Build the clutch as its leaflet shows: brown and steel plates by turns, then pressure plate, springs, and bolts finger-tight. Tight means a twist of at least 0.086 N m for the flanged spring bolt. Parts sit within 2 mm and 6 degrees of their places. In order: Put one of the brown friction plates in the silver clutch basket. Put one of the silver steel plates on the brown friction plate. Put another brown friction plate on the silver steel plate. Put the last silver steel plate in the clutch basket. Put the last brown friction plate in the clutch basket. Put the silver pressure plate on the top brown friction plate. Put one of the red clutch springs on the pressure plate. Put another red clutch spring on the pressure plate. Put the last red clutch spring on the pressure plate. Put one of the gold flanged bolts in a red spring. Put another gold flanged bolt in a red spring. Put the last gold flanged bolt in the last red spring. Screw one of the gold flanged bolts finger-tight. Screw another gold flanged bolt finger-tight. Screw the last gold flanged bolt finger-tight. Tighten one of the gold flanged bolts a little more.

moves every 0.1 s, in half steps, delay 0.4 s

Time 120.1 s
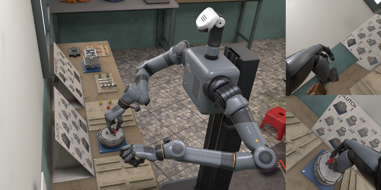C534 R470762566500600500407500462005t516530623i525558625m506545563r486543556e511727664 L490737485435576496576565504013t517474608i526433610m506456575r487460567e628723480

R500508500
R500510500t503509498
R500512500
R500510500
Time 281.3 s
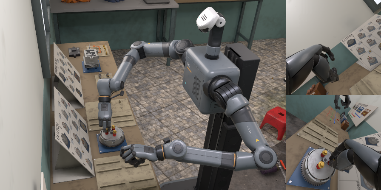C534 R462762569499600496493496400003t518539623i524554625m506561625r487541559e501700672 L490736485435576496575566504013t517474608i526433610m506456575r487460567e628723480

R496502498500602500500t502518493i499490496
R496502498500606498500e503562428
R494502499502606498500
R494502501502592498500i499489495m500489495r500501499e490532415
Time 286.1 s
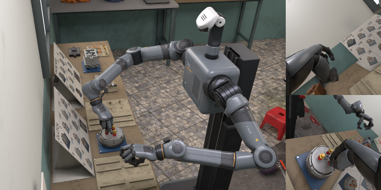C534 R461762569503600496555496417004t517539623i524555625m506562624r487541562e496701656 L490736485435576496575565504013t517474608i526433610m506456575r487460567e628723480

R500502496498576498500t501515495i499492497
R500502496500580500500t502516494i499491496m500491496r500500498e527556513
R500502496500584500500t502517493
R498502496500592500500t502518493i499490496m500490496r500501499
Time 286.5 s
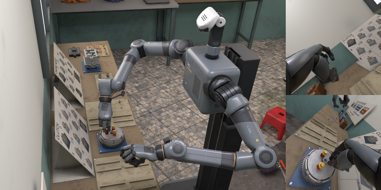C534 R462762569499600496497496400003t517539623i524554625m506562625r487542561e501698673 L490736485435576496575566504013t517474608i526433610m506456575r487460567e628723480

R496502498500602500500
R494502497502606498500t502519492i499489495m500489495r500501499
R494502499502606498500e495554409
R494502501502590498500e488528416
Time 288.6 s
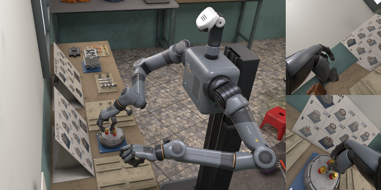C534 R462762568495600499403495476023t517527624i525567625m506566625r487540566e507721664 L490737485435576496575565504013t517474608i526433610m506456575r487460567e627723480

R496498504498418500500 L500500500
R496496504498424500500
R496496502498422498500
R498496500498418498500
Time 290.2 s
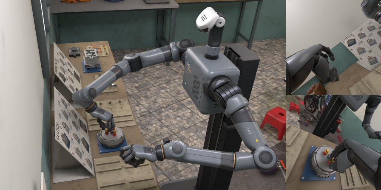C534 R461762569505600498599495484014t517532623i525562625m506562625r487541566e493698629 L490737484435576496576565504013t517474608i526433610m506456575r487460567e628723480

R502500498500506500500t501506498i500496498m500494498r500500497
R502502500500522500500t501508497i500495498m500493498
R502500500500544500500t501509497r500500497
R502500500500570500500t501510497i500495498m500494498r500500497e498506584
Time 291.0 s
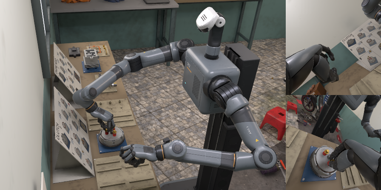C534 R461762569505600499597495476005t517537623i524555624m506560625r487540564e493699634 L490736485435576496575565504013t517474608i526433610m506456575r487460567e628723480

R502502500500594500500t501514495i499493497m500491496e526476585
R502502500498588500500i499492497m500490496r500501498
R502502500498578500500t501515495e522490548
R502502500500572498500t501516494i499491497m500489495
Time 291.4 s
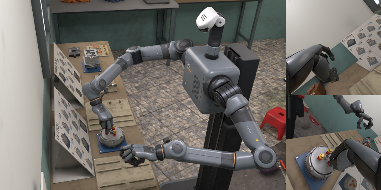C534 R461762569503600497554496416004t517537623i524555624m506560625r487541560e496700659 L490736485435576496575565504013t517474608i526433610m506456575r487460567e628723480

R502502498500574498500t502517493m500488495r500501499e522538520
R502502498500576500500
R502502498500580500500t502518493i499491496
R500502498502592500500
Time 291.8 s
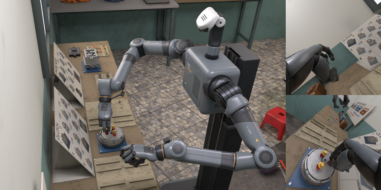C534 R462762569499600495491495401004t517538623i524555624m506560625r487542558e501696673 L490736485435576496575565504013t517474608i526433610m506456575r487460567e628723480

R500502498502602498500
R498502498500606498500e497562425
R498502498502604500500
R498502500502586500500
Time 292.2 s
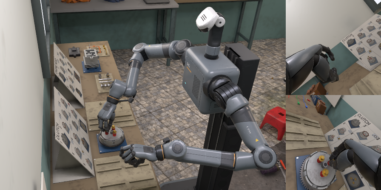C534 R462762568497600496438495422003t517538623i524555625m506560625r486543557e506707676 L490736485435576496576565504013t517474608i526433610m506456575r487460567e628723480

R498502500502564498500
R500502502502536498500
hold
hold
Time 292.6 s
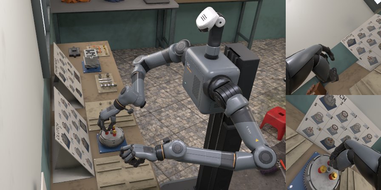C534 R462762567495600499401494489003t517538623i524555624m506560625r486543557e506720661 L490736485435576496576565504013t517474608i526433610m506456575r487460567e628723480

Rt500512495i499493497m500491496r500500499
R502500504500496500500t500504499i500498499m500497499r500500499e495492508
R502498504500486500500t500499500i500501500m500501500r500500501
R502496504500472498500t500499500i500501500m500501500r500500501
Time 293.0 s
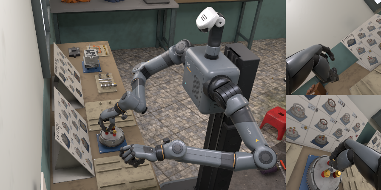C534 R461762567495600501402494519003t517538623i524555624m506560625r486543557e506725652 L490737485435576496576565504013t517474608i526433610m506456575r487460567e628723480

R502496504500440498500t500498500i500502500m500502500
R502498504500408500500t500498500i500502500m500503500e504456587
R503498506500392502500t500493500i501508500m500506500r500499502
R503498506500390502500t499493500m500504500r500499504
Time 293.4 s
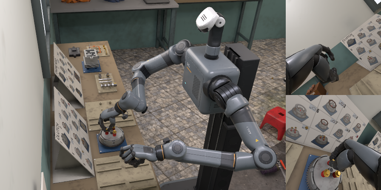C534 R462762567494600500401494514005t518537623i524556625m506561625r486543557e506723654 L490737485435576496576565504013t517474608i526433610m506456575r487460567e628723480

R500498504498398500500m500501499r500499505e495428552
R500500502498404500500r500499505e481412528
R498498504498412502500r500499504
R493498505498424502500r500499504
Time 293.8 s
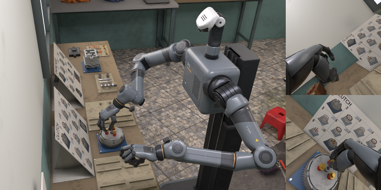C534 R462762568496600499406496465010t518535623i525558625m506564625r486543558e506715669 L490736485435576496575565504013t517474608i526433610m506456575r487460567e628723480

R493498505498430500500
R494498503500428500500
R494496499500422500500e480516454
R496496500500418500500t500500501
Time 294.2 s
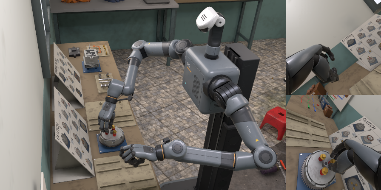C534 R463763568498600497456496410020t517529623i525565625m506566624r487541564e503698676 L490736485435576496575565504013t517474608i526433610m506456575r487460567e628723480

R498498500498408500500
R496498500498396500500i500498500m500499500
R496500498500390500500t500503499
R496500496500390500500t501508498i500496499m500496499r500500498e483492364
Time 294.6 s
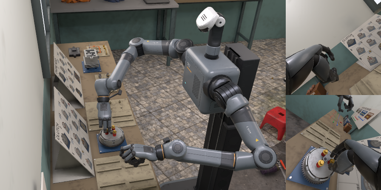C534 R462762569500600496509496401021t517528623i525565625m506566624r487540567e499695669 L490736485435576496575565504013t517474608i526433610m506456575r487460567e628723480

R496500498500404500500t500504500i500496500m500497500r500499500
R498500498502426502500t500502500i500496500m500496500r500500501
R500502500502456502500t500501501i500496501m500497501r500500501
Rt500503500i500495500m500496500
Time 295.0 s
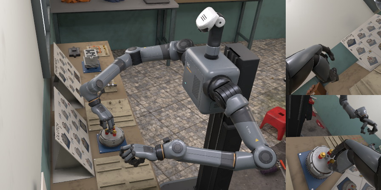C534 R461762569504600496579495440019t517529624i525564625m506565624r487540567e494699648 L490736485435576496576565504013t517474608i526433610m506456575r487460567e628723480

Rt500498500i499494500m500496500
R500502502500502500500i499493500m500499500
Rt500507498i500496498m500497498r500500499
R498500500500504500500t501515496i500494496m500494497r500500497
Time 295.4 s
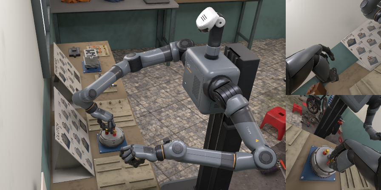C534 R461762569505600499599495490010t517533623i525559625m506561624r487540567e493698629 L490737484435576496576565504013t517474608i526433610m506456575r487460567e628723480

R498502500500518500500t502521493i499491495m500491495
R500500500500538500500t502514496i499493497m500492496r500500497
R502500500500566500500m500491496r500500497e497504578
R502500500500590500500t502514495i499491497m500490496r500500497
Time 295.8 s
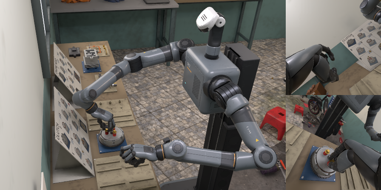C534 R461762569505600499599495490007t517533623i524555626m506559625r487540567e493698629 L490736485435576496575565504013t517474608i526433610m506456575r487460567e628723480

R504500500500602500500t502516494i499490496m500489495r500500497
R504500500500604498500r500500497e521494616
R502502500498600498500t502518494i499490496m500488495
R502502500500596500500r500501498
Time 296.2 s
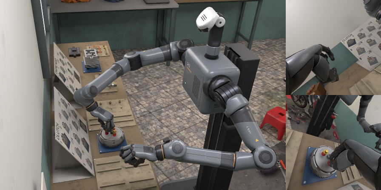C534 R461762569504600498592495462004t517537623i524555624m506560625r487540563e493699639 L490736485435576496576565504013t517474608i526433610m506456575r487460567e628723480

R502502500500588500500
R502502500498578498500
R502502500498572498500t501517493m500489495r500501499e523514536
R504502498500574498500e528554525
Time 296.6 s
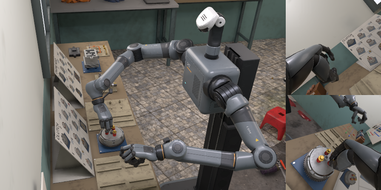C534 R462763569502600496539495408003t517537623i524554624m506559625r487540559e497698663 L490736485435576496575565504013t517474608i526433610m506456575r487460567e628723480

R504502498500578498500e533582511
R502502498500582500500
R500502498500592500500
R500502496502600498500
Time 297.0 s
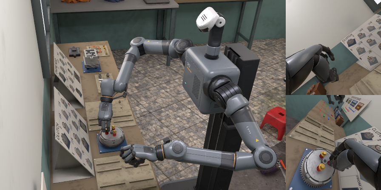C534 R462763569499600495485495401003t517538623i524555625m506560625r487541558e502696674 L490736485435576496575565504013t517474608i526433610m506456575r487460567e628723480

R498502498502604498500
R498502498500602500500e496554413
R498502500502588500500e488528418
R498502500502568498500
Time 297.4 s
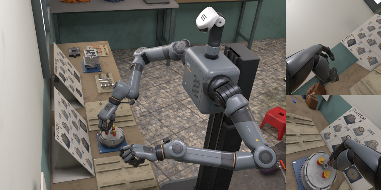C534 R462763568496600496425495434003t517538623i524555625m506560625r487542557e508713673 L490736485435576496576565504013t517474608i526433610m506456575r487460567e628723480

R500502502502538498500
hold
R502502502500502500500
hold
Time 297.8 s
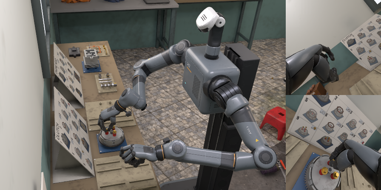C534 R462763567494600500400494502003t517538623i524555625m506560625r487542557e507724657 L490737485435576496576565504013t517474608i526433610m506456575r487460567e628723480

hold
R502500502500498498500t502513495i499493497m500491496r500501499
R502500502500496498500t500504499i500498499m500497499r500500499
R502498502500488500500t500499500i500501500m500501500r500499500
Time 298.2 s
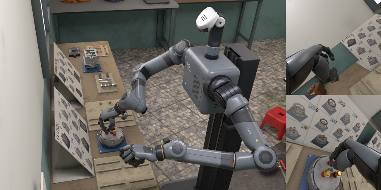C534 R461762567495600501402494519003t517538623i524554625m506560625r487542557e506725651 L490737485435576496576565504013t517474608i526433610m506456575r487460567e628723480

R502496502500472500500t500499500i500501500r500499501e497484532
R502496504500440500500t500498500i500502500m500502500
R502498504500408500500t500498500i500502500m500503500
R503498506498394500500t500494500i501507500m500505500r500500501e505442593
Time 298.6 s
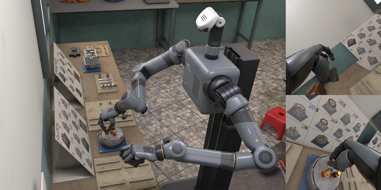C534 R461762567495600501402495517004t517537623i524555625m506560625r486542556e506725652 L490737485435576496576565504013t517474608i526433610m506456575r487460567e628723480

R503498506498392500500t500492500i501508500r500499505
R502498504498396500500t500494500m500501499r500499505
R500498502498404500500r500499506
R498496502498414500500r500500505
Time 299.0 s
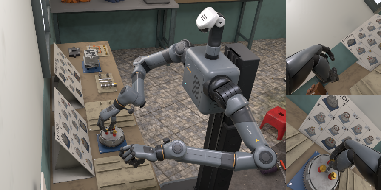C534 R462763568495600499406495465010t517535623i524558625m506563625r487542557e507720664 L490736485435576496575565504013t517474608i526433610m506456575r487460567e628723480

R496496504498422500500
R494498503498426500500r500500502
R494498501498424500500
R496496500498420500500e482524452
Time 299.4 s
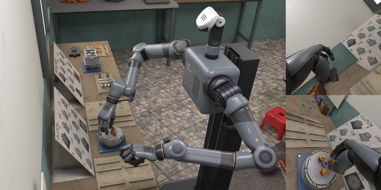C534 R462763568498600497456496410021t517528623i525565625m506565624r487540564e505705676 L490736485435576496575565504013t517474608i526433610m506456575r487460567e628723480

R498496500498414500500
R498498500500404500500
R496498498500396500500t500502500i500498500m500498500
R496498496500392498500m500499500
